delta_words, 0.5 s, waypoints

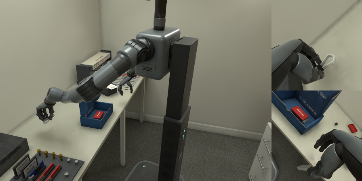R -55 732 1434, 21 98 -4, -98 21 0, 57, tips 17 10 124, 27 83 125, 6 83 125, -16 83 121. L -534 737 1085, 0 100 0, 93 0 -37, 18, tips 17 -26 124, 25 -61 125, 6 -60 124, -14 -60 121. Base. Camera 865, 1 45 90, 100 -2 0

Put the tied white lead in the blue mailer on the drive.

R right 0 tipaway 0 open 1t500499500i500500500m500500500r500500500 L right 200 down 7 near 31 ccw 4 close 15t502478493i499511496m500506497r500504499 B500500500
